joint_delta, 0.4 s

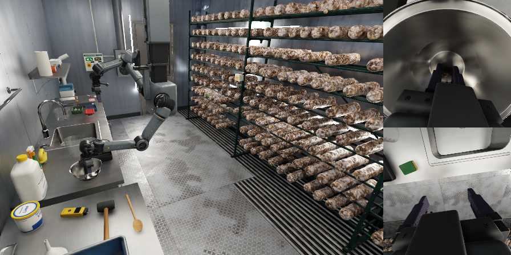R joints -19 135 25 108 -73 39 132, 435 -385 1269, 0 0 -100, 0 -100 0, 94. L joints 33 1 -3 71 1 -98 20, 627 243 934, 10 3 -99, 32 -95 0, 25. Torso joints 512. Base. Camera 577 1606 1823, -44 -80 -41, -88 48 2

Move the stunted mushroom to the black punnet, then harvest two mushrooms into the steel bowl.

L484503490591491469489498 B500500500
